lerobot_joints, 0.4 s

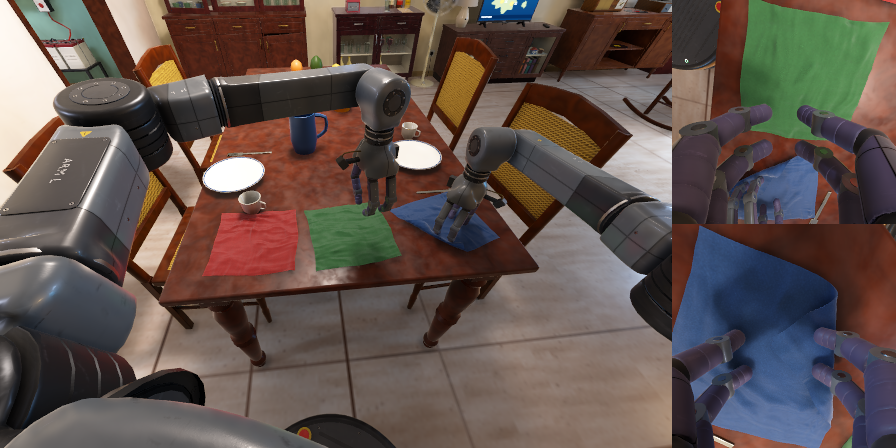R joints 81 17 -90 42 -92 83 46, 767 -92 789, -3 1 -100, -93 36 3, 73, tips 22 -51 175, 22 42 176, -22 42 176, -22 -47 175. L joints 98 42 -98 85 -84 87 83, 639 136 914, 0 0 -100, 75 66 0, 26, tips 22 23 176, 22 -22 176, -22 -22 176, -22 22 176. Torso joints 551. Camera 124 30 1374, 65 25 -72, 36 -93 0
{"right_j1.pos": 81.5, "right_j2.pos": 17.3, "right_j3.pos": -89.9, "right_j4.pos": 42.4, "right_j5.pos": -92.4, "right_j6.pos": 83.4, "right_j7.pos": 46.1, "right_grip.pos": 48, "right_thumb_x.pos": 22.1, "right_thumb_y.pos": -50.6, "right_thumb_z.pos": 175.5, "right_index_x.pos": 22.1, "right_index_y.pos": 41.8, "right_index_z.pos": 176.3, "right_middle_x.pos": -22.1, "right_middle_y.pos": 41.8, "right_middle_z.pos": 176.3, "right_ring_x.pos": -22.1, "right_ring_y.pos": -47.2, "right_ring_z.pos": 175.2, "left_j1.pos": 97.7, "left_j2.pos": 42.1, "left_j3.pos": -98.5, "left_j4.pos": 84.7, "left_j5.pos": -83.8, "left_j6.pos": 87.4, "left_j7.pos": 83.5, "left_grip.pos": 17, "left_thumb_x.pos": 22.1, "left_thumb_y.pos": 22.5, "left_thumb_z.pos": 176.0, "left_index_x.pos": 22.1, "left_index_y.pos": -22.3, "left_index_z.pos": 176.0, "left_middle_x.pos": -22.1, "left_middle_y.pos": -22.3, "left_middle_z.pos": 176.0, "left_ring_x.pos": -22.1, "left_ring_y.pos": 22.3, "left_ring_z.pos": 176.0, "t1.pos": 551.3}

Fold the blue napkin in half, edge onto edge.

{"right_j1.pos": 81.2, "right_j2.pos": 18.5, "right_j3.pos": -90.2, "right_j4.pos": 45.1, "right_j5.pos": -92.7, "right_j6.pos": 83.1, "right_j7.pos": 47.8, "right_grip.pos": 30, "right_thumb_x.pos": 22.1, "right_thumb_y.pos": -34.1, "right_thumb_z.pos": 173.7, "right_index_x.pos": 22.1, "right_index_y.pos": 18.5, "right_index_z.pos": 170.1, "right_middle_x.pos": -22.1, "right_middle_y.pos": 17.9, "right_middle_z.pos": 170.2, "right_ring_x.pos": -22.1, "right_ring_y.pos": -25.2, "right_ring_z.pos": 171.5, "left_j1.pos": 97.7, "left_j2.pos": 42.0, "left_j3.pos": -98.5, "left_j4.pos": 84.6, "left_j5.pos": -83.8, "left_j6.pos": 87.4, "left_j7.pos": 83.5, "left_grip.pos": 17, "left_thumb_x.pos": 22.1, "left_thumb_y.pos": 22.2, "left_thumb_z.pos": 175.8, "left_index_x.pos": 22.1, "left_index_y.pos": -22.2, "left_index_z.pos": 176.2, "left_middle_x.pos": -22.1, "left_middle_y.pos": -22.2, "left_middle_z.pos": 176.2, "left_ring_x.pos": -22.1, "left_ring_y.pos": 22.2, "left_ring_z.pos": 176.2, "t1.pos": 551.1}
